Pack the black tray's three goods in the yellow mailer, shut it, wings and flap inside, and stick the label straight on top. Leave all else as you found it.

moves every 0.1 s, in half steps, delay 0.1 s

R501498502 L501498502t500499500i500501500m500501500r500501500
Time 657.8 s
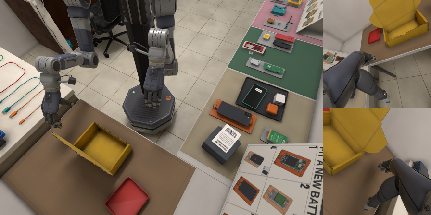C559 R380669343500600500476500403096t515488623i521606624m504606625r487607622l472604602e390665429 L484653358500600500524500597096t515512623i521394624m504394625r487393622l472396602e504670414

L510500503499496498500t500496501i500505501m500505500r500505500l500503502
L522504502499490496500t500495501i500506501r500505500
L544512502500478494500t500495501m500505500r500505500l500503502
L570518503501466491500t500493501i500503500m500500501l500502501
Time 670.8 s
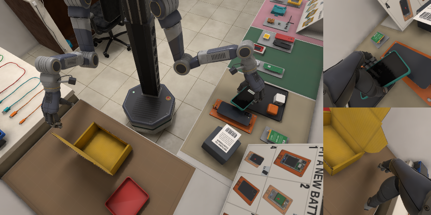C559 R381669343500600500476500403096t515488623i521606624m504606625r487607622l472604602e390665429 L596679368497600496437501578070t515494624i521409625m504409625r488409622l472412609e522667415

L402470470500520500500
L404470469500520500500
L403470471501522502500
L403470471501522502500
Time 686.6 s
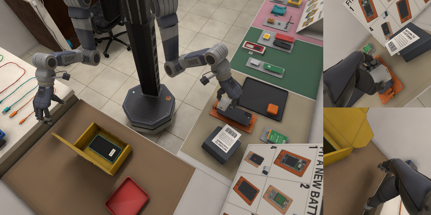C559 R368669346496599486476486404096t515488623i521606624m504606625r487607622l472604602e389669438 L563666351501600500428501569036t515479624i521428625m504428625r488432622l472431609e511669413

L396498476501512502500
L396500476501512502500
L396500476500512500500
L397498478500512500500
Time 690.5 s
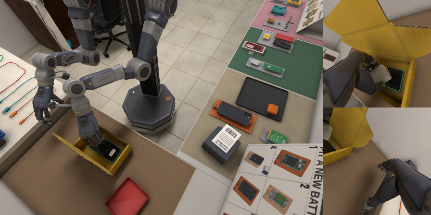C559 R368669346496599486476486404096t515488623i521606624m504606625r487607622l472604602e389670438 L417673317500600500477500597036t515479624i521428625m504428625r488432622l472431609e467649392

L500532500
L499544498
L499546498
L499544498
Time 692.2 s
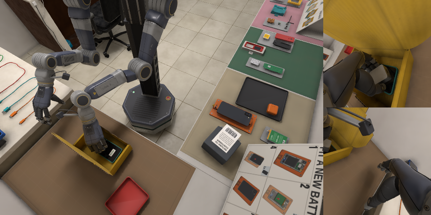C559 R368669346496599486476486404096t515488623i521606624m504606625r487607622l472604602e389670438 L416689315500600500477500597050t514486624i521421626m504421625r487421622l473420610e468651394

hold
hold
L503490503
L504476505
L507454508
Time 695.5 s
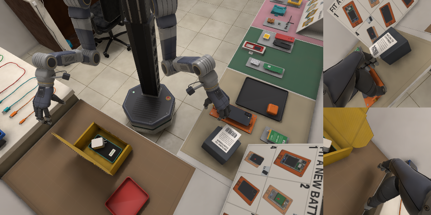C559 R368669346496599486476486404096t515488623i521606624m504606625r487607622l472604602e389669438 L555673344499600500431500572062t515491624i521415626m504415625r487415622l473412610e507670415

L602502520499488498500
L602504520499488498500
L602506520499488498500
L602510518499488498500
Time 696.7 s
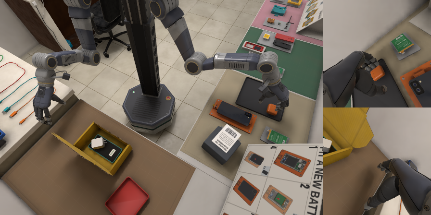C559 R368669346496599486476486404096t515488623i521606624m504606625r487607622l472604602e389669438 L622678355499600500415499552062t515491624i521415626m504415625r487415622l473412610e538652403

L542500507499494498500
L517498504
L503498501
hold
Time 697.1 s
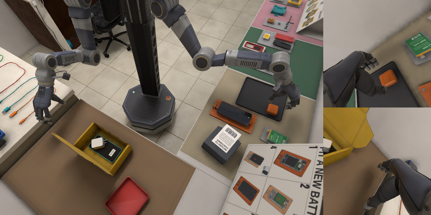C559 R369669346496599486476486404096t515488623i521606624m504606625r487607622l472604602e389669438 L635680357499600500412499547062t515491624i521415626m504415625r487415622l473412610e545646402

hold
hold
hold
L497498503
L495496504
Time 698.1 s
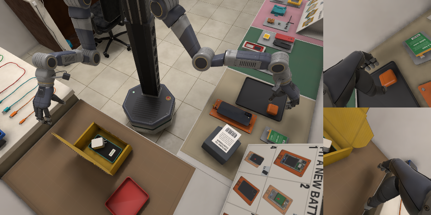C559 R368669346496599486476486404096t515488623i521606624m504606625r487607622l472604602e389669438 L635680357500600500412500547062t515491624i521415626m504415625r487415622l473412610e544646402

L496524501500502500500
L498528501
L499530503
L499530503
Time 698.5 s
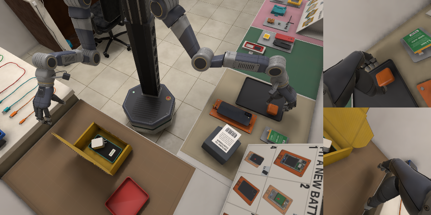C559 R368669346496599486476486404096t515488623i521606624m504606625r487607622l472604602e389669438 L635686357500600500412500548062t515491624i521415626m504415625r487415622l473412610e544647403

L497526503
L496520501
L498514501
L499508503
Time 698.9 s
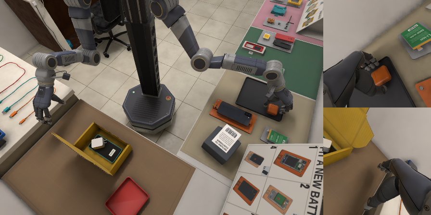C559 R368669346496599486476486404096t515488623i521606624m504606625r487607622l472604602e389669438 L635691357500600500412500548062t515491624i521415626m504415625r487415622l473412610e543649404

hold
L499498503
Lt500496500i500503500m500504500r500504500l500502500
Lt500488500i500511500m500512500r500512500l500510500
Li500511500m500512500r500512500l500510499
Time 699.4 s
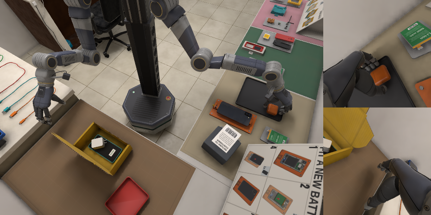C559 R368669346496599486476486404096t515488623i521606624m504606625r487607622l472604602e389669438 L635692357500600500412500548060t515491624i521415626m504415625r487416622l473413610e543649404

Lt500489500i500512500m500511500r500510500l500509499
Lt500502500i500503500m500500499r500502500l500503500
Lt500491498i500505499m500502499r501502499l500505500
Lt501479495i500509497m500504498r501503499
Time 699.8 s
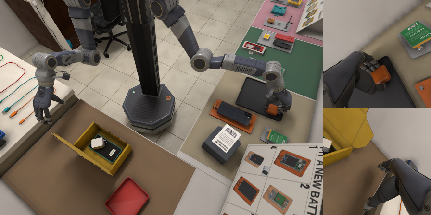C559 R368669346496599486476486404096t515488623i521606624m504606625r487607622l472604602e389669438 L635692357500600500412500548042t515484625i521426626m504426626r487427622l473424609e543649404

Lt502471492i499513496m500507498
Lt501473493
Lt501473493i499516497m501509498l500502500
Li500516497
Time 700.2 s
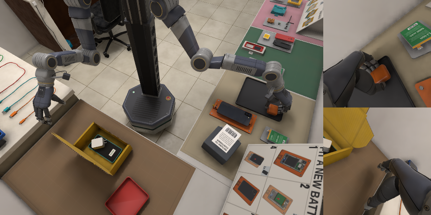C559 R368669346496599486476486404096t515488623i521606624m504606625r487607622l472604602e389669438 L635692357500600500412500548040t516481624i521425625m503426625r488427622l473428609e543649404

hold
hold
L499488503
L496478501500502500500
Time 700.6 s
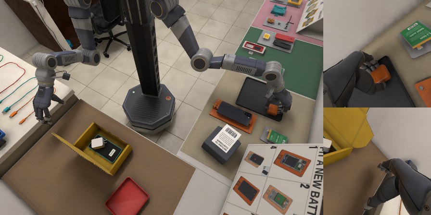C559 R368669346496599486476486404096t515488623i521606624m504606625r487607622l472604602e389669438 L635692357500600500412500548040t516481624i521426625m504426625r488427622l473430609e543649404

L488466498500504500500
L475458497500506500500
L447460491500512500500
L421468484500518500500
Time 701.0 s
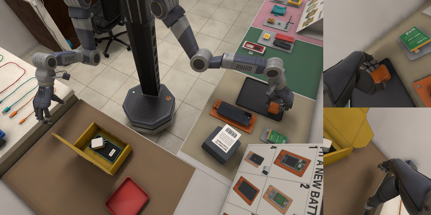C559 R369669346496599486476486404096t515488623i521606624m504606625r487607622l472604602e389669438 L632686356500600500414500550040t516481624i521426625m504426625r488427622l473430609e542649403

L405474482500522500500
L398476480500524500500
L395476479501524502500
L395476479499524503500
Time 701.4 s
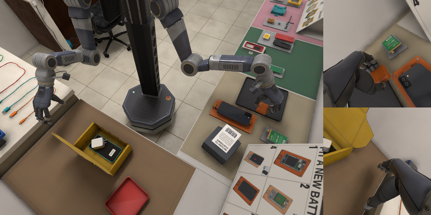C559 R368669346496599486476486404096t515488623i521606624m504606625r487607622l472604602e389669438 L613680352501600500423501563040t516481624i521426625m504426625r488427622l473430609e531658405

L395476479499524503500
L394476477501524502500
L394476477501526502500e473518513
L395478479501526502500t500473493
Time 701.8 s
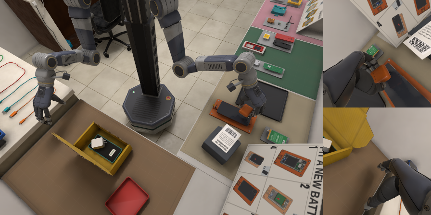C559 R368669346496599486476486404096t515488623i521606624m504606625r487607622l472604602e389669438 L593675347501600500434501575040t516481624i521426625m504426625r488427622l473430609e521663407

L397478478501524502500
L396476476501524502500
L394478477501524502500
L397482478501524502500
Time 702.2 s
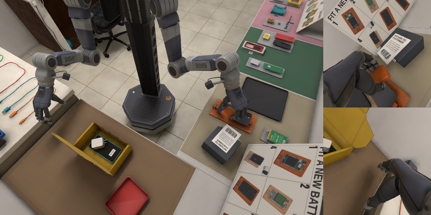C559 R368669346496599486476486404096t515488623i521606624m504606625r487607622l472604602e389669438 L567670341501600500451500587040t516481624i521426625m504426625r488427622l473430609e515666409

L397490478501524502500
L396498476498524501500
L395502474498524501500
L397504474500524500500
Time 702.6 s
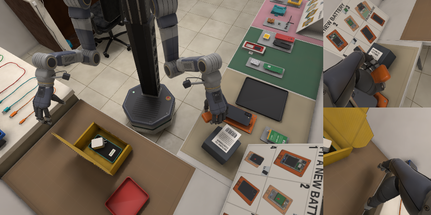C559 R368669346496599486476486404096t515488623i521606624m504606625r487607622l472604602e389669438 L546668336500600500466500594040t516481624i521426625m504426625r488427622l473430609e510668411

L397504474500524500500
L395504474501524502500
L396504476501524502500
L396502476500524500500
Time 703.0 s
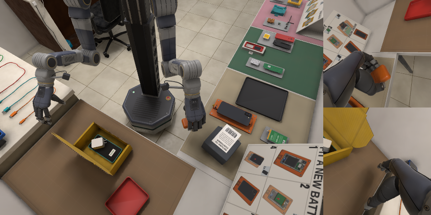C559 R368669346496599486476486404096t515488623i521606624m504606625r487607622l472604602e389669438 L520669329500600500486500599040t516481624i521426625m504426625r488427622l473430609e505669411

L395502474498524501500
L395504474498524501500
L395504474500524500500
L395504474500526500500
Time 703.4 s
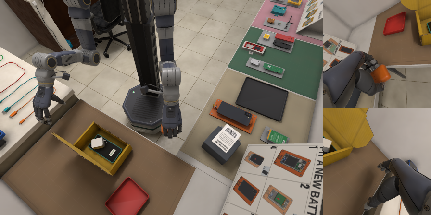C559 R368669346496599486476486404096t515488623i521606624m504606625r487607622l472604602e389670438 L497670323500600500505500600040t516481624i521426625m504426625r488427622l473430609e501668409

L395502474499526503500
L396502476499524503500
L395504474498524501500
L395504474500524500500
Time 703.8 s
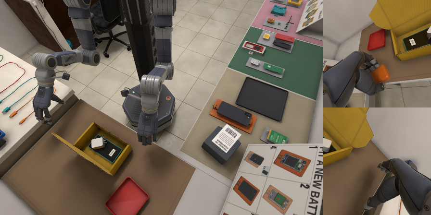C559 R368669346496599486476486404096t515488623i521606624m504606625r487607622l472604602e389670438 L474671317500600500524500597040t516481624i521426625m504426625r488427622l473430609e497665403

L396504476500524500500
L398502476498524501500
L400502475498524501500
L407502476498520501500
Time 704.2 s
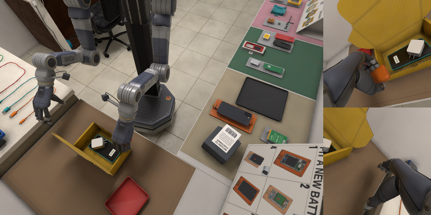C559 R368669346496599486476486404096t515488623i521606624m504606625r487607622l472604602e389670438 L453673312501600501539499592040t516481624i521426625m504426625r488427622l473430609e491659395

L431502484499516503500
L458500491499510503500
L481498497498504501500
Lt499473493i500515497m500509497
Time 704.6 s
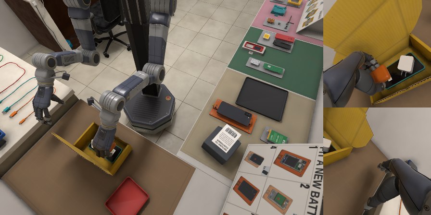C559 R368669346496599486476486404096t515488623i521606624m504606625r487607622l472604602e389670438 L434674307500600501553499585040t516481624i521426625m504426625r488427622l473430609e485654389

hold
hold
hold
hold
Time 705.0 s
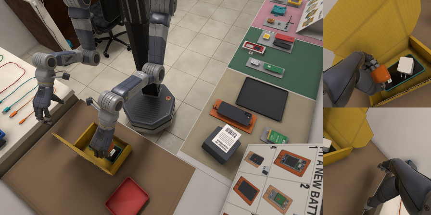C559 R368669346496599486476486404096t515488623i521606624m504606625r487607622l472604602e389670438 L434673307500600500553500585040t515481624i522426625m504426625r488426622l473430609e484653389

hold
L503500501
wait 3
L501504502
L500514500
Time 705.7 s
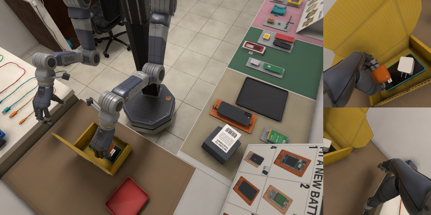C559 R368669346496599486476486404096t515488623i521606624m504606625r487607622l472604602e389670438 L434674307500600500553500585040t515481624i522426625m504426625r488426622l473430609e484653389

L499530498
L497542497
L497548497
L497544499
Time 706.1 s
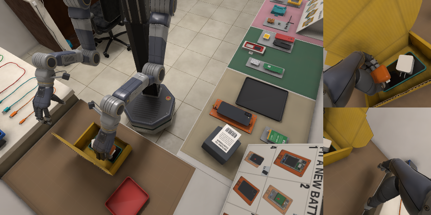C559 R368669346496599486476486404096t515488623i521606624m504606625r487607622l472604602e389670438 L434679306500600500553500585040t515481624i522426625m504426625r488426622l473430609e485655391

L497534499t501473493r500504499
L497522499
L500514500
L501506502t501479495i500511498m500507498r500503499
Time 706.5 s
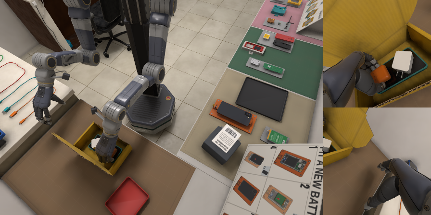C559 R368669346496599486476486404096t515488623i521606624m504606625r487607622l472604602e389670438 L433688305500600500553500585040t515481624i522426625m504426625r488426622l473430609e485656392

Lt500493499i500504499m500502499r500501500
Lt500501500i500499500m500499500r500499500l500499500
Lt500502500i500498500m500498500r500498500l500497500
L501500502t500502500i500497500m500497500r500496500l500496500
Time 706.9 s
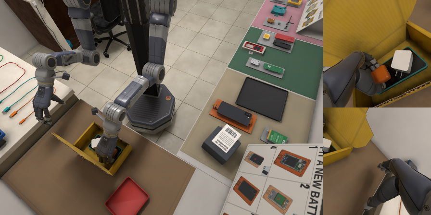C559 R368669346496599486476486404096t515488623i521606624m504606625r487607622l472604602e389670438 L433689305500600500553500585043t515483624i522425625m504425625r487426622l473430609e485656392

Lt500503500i500496500m500496500r500495500l500495500
Lt500505500i500494500m500494500r500494500l500491500
Li499496500m500496500
Lt500502500l500494500
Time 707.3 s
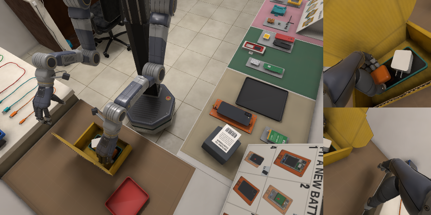C559 R368669346496599486476486404096t515488623i521606624m504606625r487607622l472604602e389670438 L432690305500600500553500585051t515487624i522420625m504420625r487420622l473423609e485656392

Lr500499500l500496500
hold
hold
R497492499499504492500 L501490504t500499500
R496486495498510484500 L504478505
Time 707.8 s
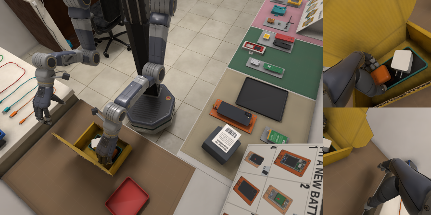C559 R368669346496599486476486404096t515488623i521606624m504606625r487607622l472604602e389670438 L432690305500600500553500585055t515489624i521418625m504419625r487418622l472416609e485656392

R493476492495518472500 L505454507
R487468490495524461500 L505434507501500504500
R486462486495528455500 L507426506506494509500
R485462484494530453500 L510428503510486515500
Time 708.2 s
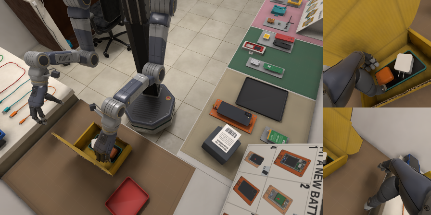C559 R367664344515597483462490408096t515488623i521606624m504606625r487607622l472604602e388667433 L433680306499600500553500585055t515488624i521418625m504419625r487418622l472416609e485655391

R486462486494530451500 L513440499517476526500
R486462486494530451500 L513450495522470534500
R488464485494530453500 L515456494525466537500
R489464487493530454500 L515458494525466537500
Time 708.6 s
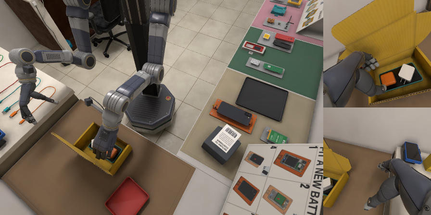C559 R365657341542587474443503418096t515488623i521606624m504606625r487607622l472604602e386663426 L434668306484598508541499591055t515488624i521418625m504418625r487418622l472416609e484652388

R489464487493530454500 L513460495524466538500
R489466487494530451500 L513458495524466538500
R490464487494530451500 L514458497524466538500
R491466488494530453500 L512460497524466538500
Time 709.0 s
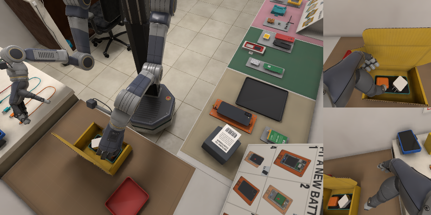C559 R363647336564562455429526434096t515488623i521606624m504606625r487607622l472604602e387660422 L436657304449584518514488598055t515488624i521418625m504418625r487418622l472416609e483651387

R491466488493528455500 L512462497525466537500e500500500
R494470490494526457500 L512462497525466537500
R494476491496520467500 L513462499524466538500
R498484494496512480500 L509462501524468538500
